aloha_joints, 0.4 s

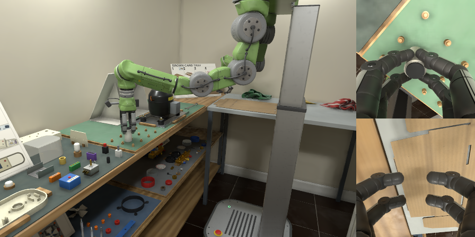R joints 58 19 62 10 144 114 -88, 367 -638 880, 0 4 -100, -99 12 0, 28, tips 18 -22 130, 18 22 130, -18 22 131, -18 -22 131. L joints 27 4 56 45 131 132 -120, 511 413 884, 0 1 -100, 71 -70 0, 1, tips 20 7 146, 18 -10 146, -18 -11 146, -18 10 146. Torso joints 726. Base. Camera -99 1232 1248, 40 -87 -29, -91 -42 2
[0.465, 0.068, 0.976, 0.791, 2.294, 2.307, -2.092, 0.01, 0.020, 0.007, 0.146, 0.018, -0.010, 0.146, -0.018, -0.011, 0.146, -0.018, 0.010, 0.146, 1.006, 0.327, 1.084, 0.182, 2.511, 1.984, -1.538, 0.22, 0.018, -0.022, 0.130, 0.018, 0.022, 0.130, -0.018, 0.022, 0.131, -0.018, -0.022, 0.131, 0.726, 0.000, 0.000, 0.000]

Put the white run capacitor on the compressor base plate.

[0.378, 0.081, 1.082, 0.748, 2.184, 2.465, -2.069, 0.00, 0.019, -0.005, 0.141, 0.018, 0.008, 0.138, -0.018, 0.006, 0.138, -0.018, -0.008, 0.138, 1.006, 0.329, 1.082, 0.181, 2.511, 1.984, -1.537, 0.22, 0.019, -0.022, 0.130, 0.018, 0.022, 0.131, -0.018, 0.022, 0.131, -0.018, -0.022, 0.131, 0.726, 0.000, 0.000, 0.000]
